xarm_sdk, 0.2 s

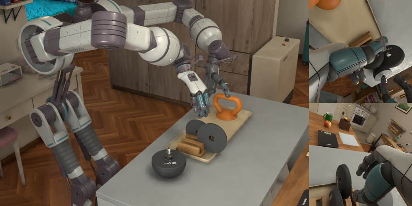R 675 26 194, 12 -3 -99, 79 -60 12, 40, tips 21 27 154, 33 87 155, 9 89 155. L 606 178 205, 1 -100 0, 0 0 100, 0, tips 123 -79 91, 30 -60 149, 7 -61 148. Base. Camera 1369 -1358 1004, -49 75 -45, 84 54 -3
right.set_servo_cartesian([674.5, 26.1, 194.0, 173.3, -2.6, 53.5])
right.set_gripper_position(289)
right.move_thumb(21.1, 26.9, 153.5)
right.move_index(33.3, 86.9, 155.0)
right.move_middle(8.6, 88.6, 154.6)
left.set_servo_cartesian([606.2, 178.4, 205.5, 90.2, 0.3, 0.5])
left.set_gripper_position(0)
left.move_thumb(123.5, -79.0, 91.0)
left.move_index(29.8, -59.9, 149.5)
left.move_middle(6.7, -60.8, 147.9)
base.move(0.0, 0.0, 0.0)

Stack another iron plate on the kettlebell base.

right.set_servo_cartesian([686.1, 26.0, 195.9, 174.7, -2.6, 43.4])
right.set_gripper_position(196)
right.move_thumb(21.1, 34.4, 153.5)
right.move_index(33.3, 80.9, 155.0)
right.move_middle(8.6, 83.6, 154.6)
left.set_servo_cartesian([606.3, 178.6, 205.6, 90.1, 0.3, 0.5])
left.move_thumb(123.5, -79.1, 90.9)
left.move_index(29.8, -59.7, 149.4)
